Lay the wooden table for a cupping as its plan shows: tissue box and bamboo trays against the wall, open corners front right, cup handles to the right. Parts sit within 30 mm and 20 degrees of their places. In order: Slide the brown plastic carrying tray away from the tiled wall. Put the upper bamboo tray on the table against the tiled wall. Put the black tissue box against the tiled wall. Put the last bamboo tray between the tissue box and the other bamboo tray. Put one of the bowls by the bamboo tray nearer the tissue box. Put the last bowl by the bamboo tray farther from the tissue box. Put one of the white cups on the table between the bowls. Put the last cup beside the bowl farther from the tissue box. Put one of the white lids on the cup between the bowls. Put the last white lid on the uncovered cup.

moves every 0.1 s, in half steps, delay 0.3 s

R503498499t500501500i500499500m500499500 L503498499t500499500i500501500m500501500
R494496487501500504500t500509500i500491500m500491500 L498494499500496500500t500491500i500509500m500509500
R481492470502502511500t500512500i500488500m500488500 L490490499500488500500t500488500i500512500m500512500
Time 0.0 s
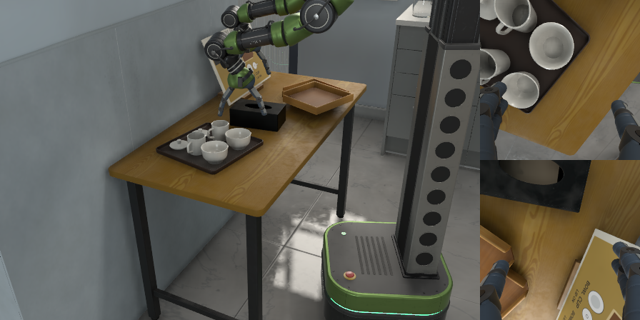C528 R506659740500600500401500511126t500425646i512574647m488574647e566573716 L495659634500600500599500489126t500575645i512426647m488426647e554573608

R464486447503502522500t500511500i500489500m500489500 L479482499500478500500t500489500i500511500m500511500
R447480428503502529500t500510499i500490499m500490499 L473478499500468500500t500489500i500511500m500511500
R440476413503502533500t500511500i500489500m500489500 L466472499500462500500t500489500i500511500m500511500
R435474407504504536500t500511500i500489500m500489500 L465470498500460500500t500489500i500511500m500511500
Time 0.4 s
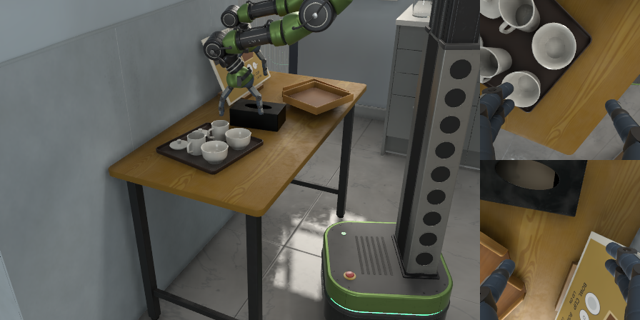C528 R503658736494600501401494512109t500436646i512562647m488562647e568575714 L493658634500600500600500495109t500564646i512438647m488438647e552571608

R436472405504504537500t500512500i500488500m500488500 L464466500500460500500t500497500i500502500m500502500
R436472405504504537500t500511500i500489500m500489500 L466466499502460501500t500486500i500510500m500510500
R436472405506502538500t500511500i500489500m500489500 L468464499502460501500t500498500i500502500m500502500
R436472405506502538500t500511500i500488500m500488500 L471464498500462500500t500487499i500510500m500510500
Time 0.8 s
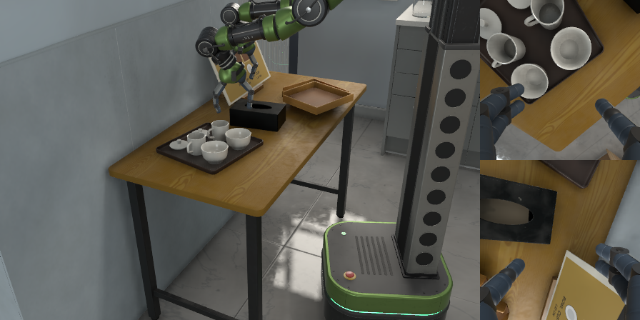C528 R490654721473596504405473513083t500449646i512549647m488549647e573579706 L487653635501600499598499519087t500553646i512449647m488449647e547567607

R435472407506502538500t500512500i500488500m500488500 L475466498499466502500t500504500i500498500m500498500
R436474410504504537500t500512500i500488500m500488500 L480472497499472502500t500504500
R442478418503502533500t500512500i500488500m500488500 L490482499502482501500
R454480433503502529500t500504499i500497499m500497499 L496490501502490501500
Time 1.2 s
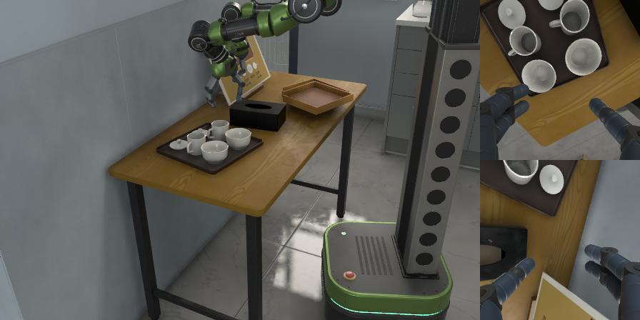C528 R477649704452587508414452513055t500463646i512535647m488535647e575582699 L480647635500600500591500542072t500544646i512455647m488455647e544565606

R471486456502502520500t500513496i500490497m500490497
R486492478t500503499i500498499m500498499 L504498499
Rt500512497i500491498m500491498
Rt500499502i500499502m500499502
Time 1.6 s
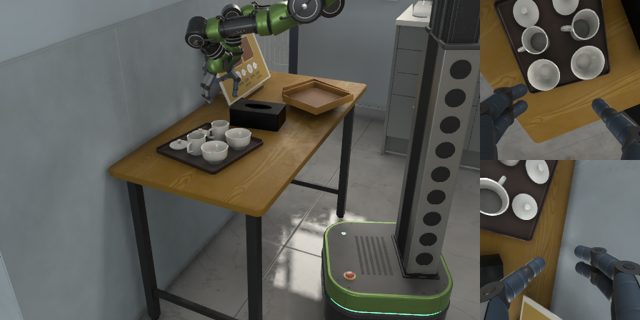C528 R468645691438577511424437514035t500474645i512526646m488526646e575582694 L479645635500600500587500550082t500550646i512451647m488451647e544565605

Rt500505499i500496500m500496500
Rt500513495i500489497m500489497
Rt500497501i500501500m500501500
hold
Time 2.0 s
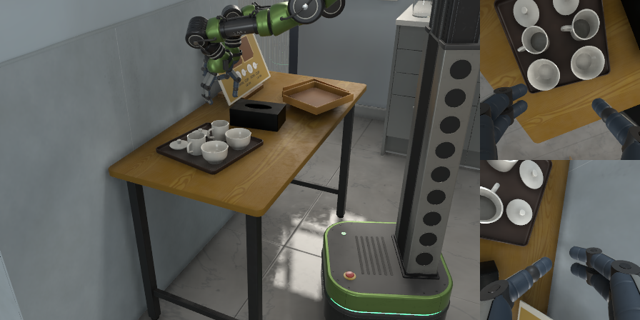C528 R467645691437576511425436514023t500480644i512521646m488521646e575581693 L479645635500600500587500550082t500550646i512451647m488451647e545565605

R506498500 L505496498
Ri500504501m500504501
hold
R502496501 L504496499
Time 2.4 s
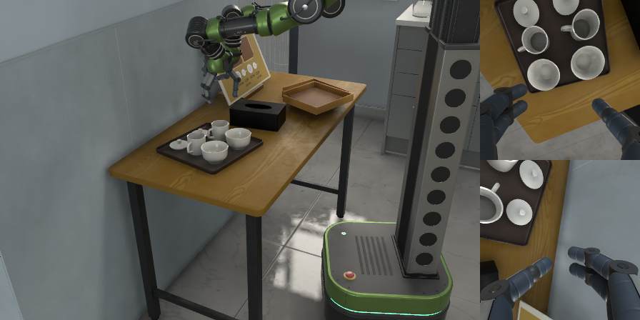C528 R467645691437577511425436514025t500479645i512520646m488520646e575582693 L479645635500600500587500550082t500550646i512451647m488451647e545565605

hold
hold
B500498499
B500490490
B499475477
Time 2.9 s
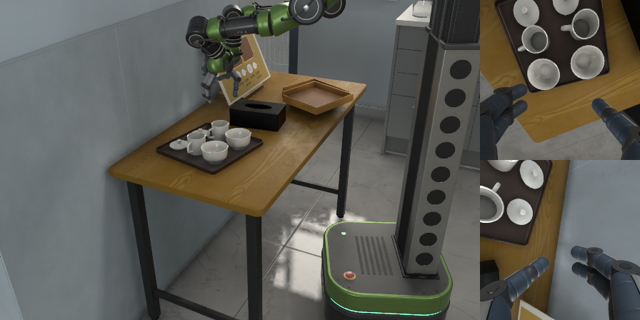C528 R467645691437577511425436514027t500477645i512522646m488522646e576582693 L479644634500600500587500550082t500550646i512451647m488451647e545566605

B498462466
B497457462
B498461465
B499474476
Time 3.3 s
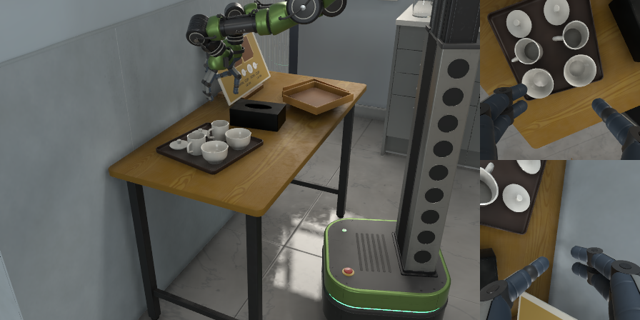C528 R472645708438577516426436518027t500477645i512522646m488522646e581582706 L480645651500600501590499544082t500550646i512451647m488451647e545566619

B499490491
R497494473
hold
R499498491503500499500
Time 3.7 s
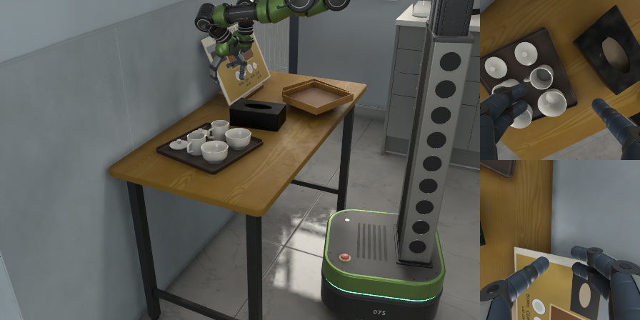C528 R481646737438577518427436525027t500477645i512522646m488522646e588582722 L485644680500600499593501537082t500550646i512451647m488451647e546566638

hold
hold
hold
hold
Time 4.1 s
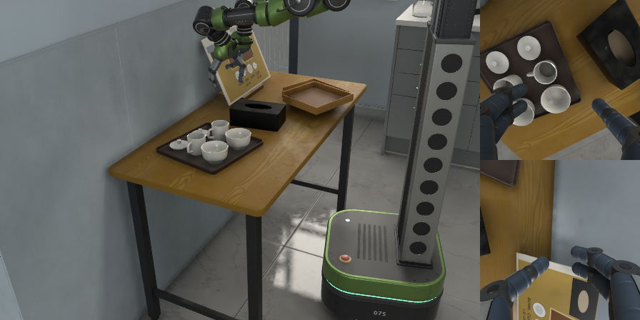C528 R479645730439577520427436523027t500477645i512522646m488522646e587582721 L483645673500600501592499538082t500550646i512451647m488451647e545566636

L503498492500500500500
hold
hold
hold
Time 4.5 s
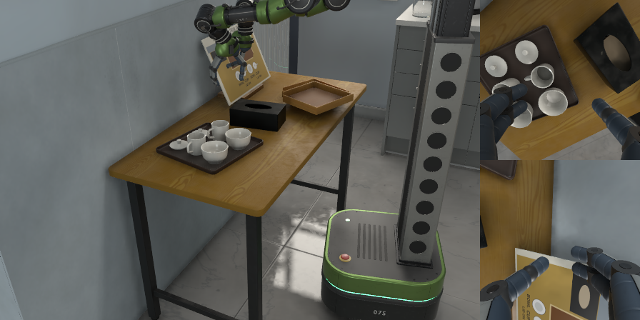C528 R480645734439577519427436523027t500477645i512522646m488522646e587582721 L484644676500600500593500538082t500550646i512451647m488451647e546566637

R503500503 L504500501
R503510503e496508501 L505508504e495504502
R504526501e496524501 L504524501e495522502
R503544499e494540500 L503542499e493536502
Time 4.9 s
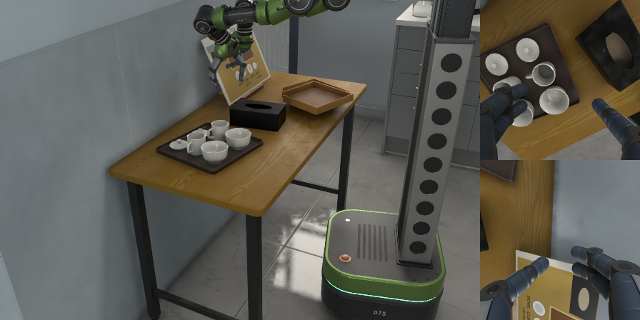C528 R479645732439577520427436523027t500477645i512522646m488522646e587582721 L484645675500600500593500538082t500550646i512451647m488451647e545565637

R501556498e494546500 L501556496e490540503
R501558498e494548500 L501560496e489540502
R503556499e494548500 L503556499e490542503
R504550499e496548501 L504550499e495544502
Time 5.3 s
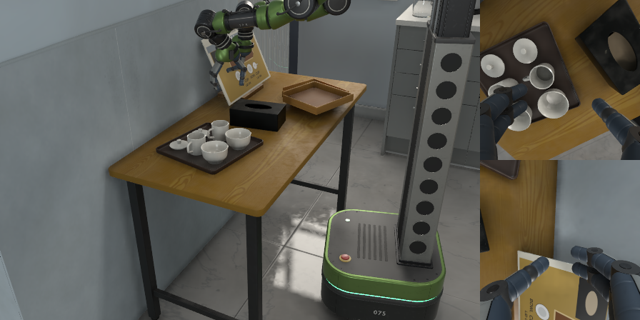C528 R480652733439577520427436523028t500477645i512522646m488522646e587588721 L484652675500600500593500538082t500550646i512451647m488451647e545571637

R504548499e496546501 L504546499e495544502
R503544499e494546500 L504544499e495542502
R503540499e496546501 L503540499e496546501
R500528500e496540501 L503526499e500542500
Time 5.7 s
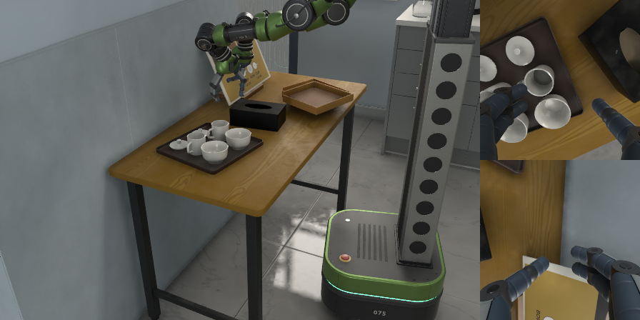C528 R480662733439577520427436523028t500477645i512522646m488522646e587597721 L484662675500600500593500538082t500550646i512451647m488451647e545580637

R502512501 L503512499
hold
hold
hold
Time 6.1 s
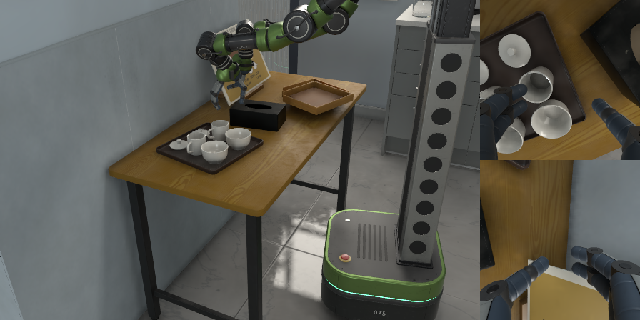C528 R480668733439577520427436523028t500477645i512522646m488522646e587605721 L484667675500600500593500538082t500550646i512451647m488451647e545589637

hold
hold
R488516504 L505500487500490500500
R476534508 L506502472500480500500
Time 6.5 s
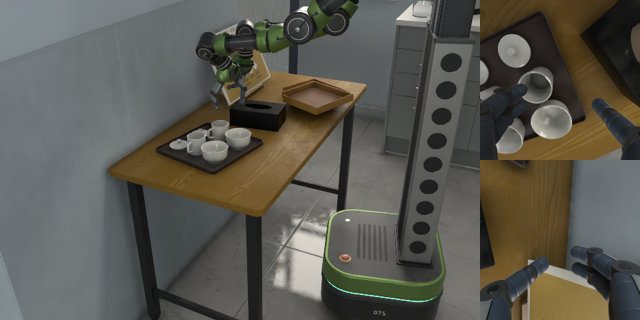C528 R480668733439577520427436523028t500477645i512522646m488522646e587605721 L484667675500600500593500538082t500550646i512451647m488451647e545588637

R469548515 L510506455500468500500
R471548515 L509508446500460500500
R484536522 L511508440500456500500
R500520525 L509508438500454500500
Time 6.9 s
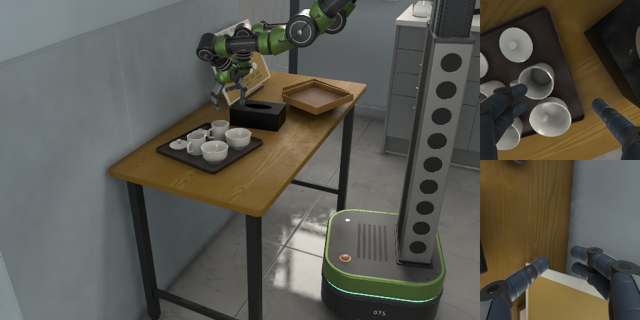C528 R476673734439577520427436523028t500477645i512522646m488522646e582601722 L484668671500600500588500547082t500550646i512451647m488451647e548592634

R511508529 L509508438500454500500
R516502527 L509508438500454500500
R518498528 L509508438500454500500
R518498528 L509510438500454500500
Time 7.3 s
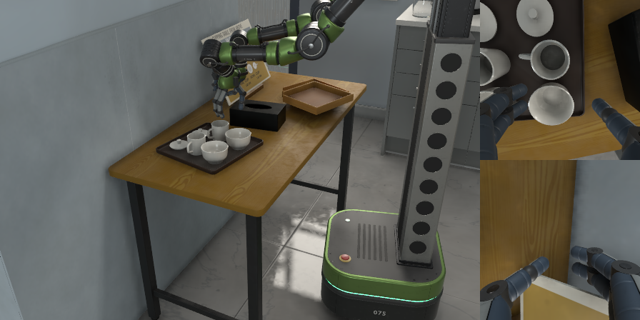C528 R474678738439577520427436523028t500477645i512522646m488522646e578599724 L485670660500600500572500570082t500550646i512451647m488451647e556600626

R518498528 L509510438499454502500
R518498528 L509508439499454502500
R519498530 L509508439499454502500
R519498530 L509508439500454500500
